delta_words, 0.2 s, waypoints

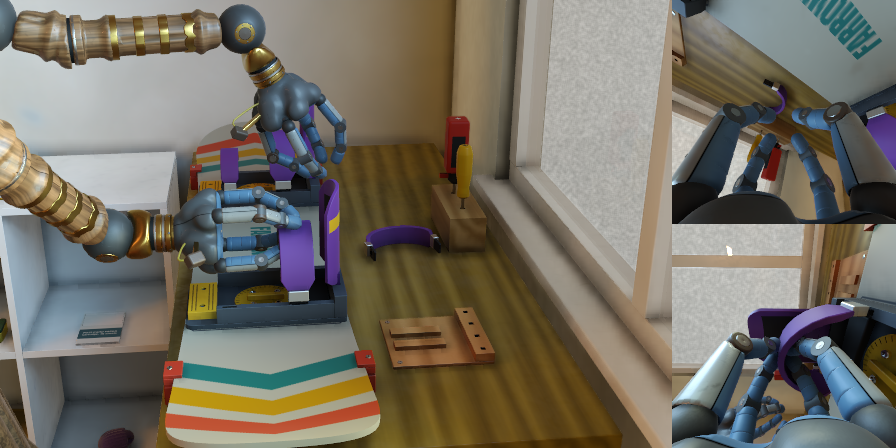R -75 570 1372, 100 0 9, -6 71 70, 10, tips 0 -18 178, 12 1 176, 2 11 176, -17 -3 177. L -34 554 1644, 45 88 12, -89 45 9, 40, tips 0 30 179, 30 0 179, 0 -30 178, -29 0 179. Base. Camera 743, 0 38 92, 100 1 0

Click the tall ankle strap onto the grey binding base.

R left 2 up 3 near 2 ccw 1 tipleft 1 close 9t500531479i461498467m499463469r540503468 L right 0 open 1t500500499i500500500m500500500r500500499 B500500500
